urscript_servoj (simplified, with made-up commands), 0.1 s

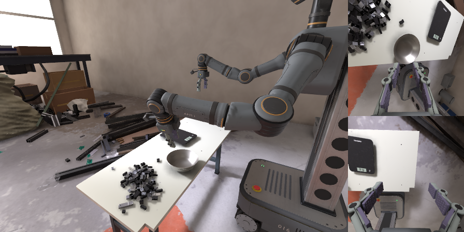R joints 56 0 59 0 -115 0, 641 -216 284, 0 0 -100, 0 -100 0, 106. L joints 12 56 79 84 -95 4, 471 430 207, 8 -47 -88, 15 -86 48, 34. Torso joints 424. Camera 113 950 553, 53 -77 -35, -83 -56 -2
right: servoj([0.9787, -0.0008, 1.0256, -0.0015, -2.0029, 0.0001])
right: rq_move(0)
left: servoj([0.2131, 0.9812, 1.3850, 1.4607, -1.6517, 0.0638])
left: rq_move(172)
set_torso([0.424])

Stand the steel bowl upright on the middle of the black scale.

right: servoj([0.9801, -0.0004, 1.0230, -0.0012, -2.0019, -0.0001])
left: servoj([0.2140, 0.9809, 1.3836, 1.4599, -1.6518, 0.0628])
set_torso([0.399])
